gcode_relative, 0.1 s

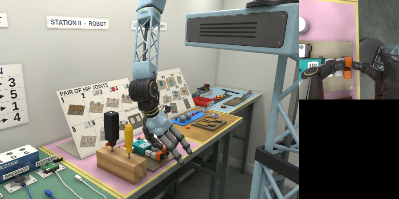R 396 152 51, 3 -37 -93, -93 -35 11, 15, tips 0 -22 158, 30 94 177, 0 17 160, -30 94 176. Camera -384 599 510, 87 -42 -27, -43 -90 1

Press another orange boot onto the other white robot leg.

G91 G1 X0.0 Y0.1 Z-0.5 A0.0 B0.0 C0.0 S0.0
